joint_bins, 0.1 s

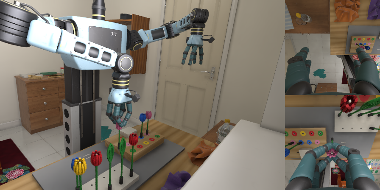R joints 93 46 -110 122 -98 74 -14, 379 -140 186, 1 0 -100, 1 -100 0, 0, tips 19 -6 130, 19 5 131, -19 4 131, -19 -6 131. L joints 134 67 -118 108 -71 98 -52, 428 314 405, 0 0 -100, 0 -100 0, 112, tips 19 66 131, 19 -66 131, -19 -66 131, -19 66 131. Torso joints 787. Base. Camera 825 -554 465, -61 74 -27, 76 65 7

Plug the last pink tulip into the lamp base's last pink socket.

126 117 131 126 128 129 138 0 128 128 128 128 128 128 128 128 128 128 128 128 128 128 128 128 128 128 128 255 128 128 128 128 128 128 128 128 128 128 128 128 128 128 128 128
